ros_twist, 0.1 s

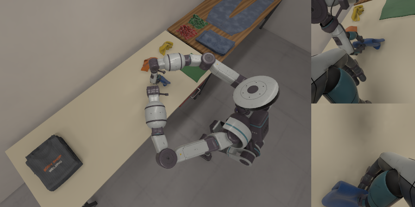R 848 92 896, -3 -64 -77, 3 77 -64, 6, tips 21 46 152, 30 72 153, 6 73 153. L 711 300 986, -13 12 -98, -69 70 18, 49, tips 21 -24 153, 30 -92 154, 6 -93 154. Base. Camera 314 772 2178, 27 -33 -90, -74 -67 2

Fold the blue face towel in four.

right_twist: {linear: {x: 0.001, y: 0.051, z: 0.000}, angular: {x: 0.00, y: 0.00, z: 0.00}}
right_gripper: {position: 0.000}
right_thumb: {thumb_x: 0.000, thumb_y: 0.000, thumb_z: 0.000}
right_index: {index_x: 0.000, index_y: 0.000, index_z: 0.000}
right_middle: {middle_x: 0.000, middle_y: 0.000, middle_z: 0.000}
left_twist: {linear: {x: -0.012, y: 0.050, z: -0.001}, angular: {x: 0.00, y: 0.00, z: 0.00}}
left_gripper: {position: 0.049}
left_thumb: {thumb_x: 0.000, thumb_y: 0.000, thumb_z: 0.000}
left_index: {index_x: 0.000, index_y: 0.000, index_z: 0.000}
left_middle: {middle_x: 0.000, middle_y: 0.000, middle_z: 0.000}
cmd_vel: {linear: {x: 0.000, y: 0.000}, angular: {z: 0.00}}
